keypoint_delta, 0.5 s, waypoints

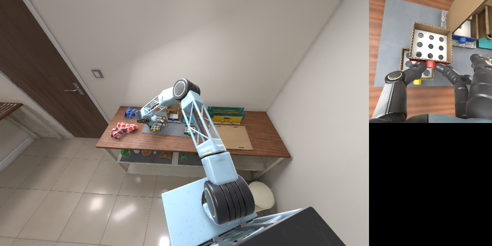R -271 901 813, 22 83 51, 98 -18 -11, 17, tips 0 -21 175, 30 101 173, 0 19 178, -30 101 174. Camera 1780, 0 74 67, 100 0 0

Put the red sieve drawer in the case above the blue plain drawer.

R607481471518510476488515479t500527487i500493503m500460478r500494502
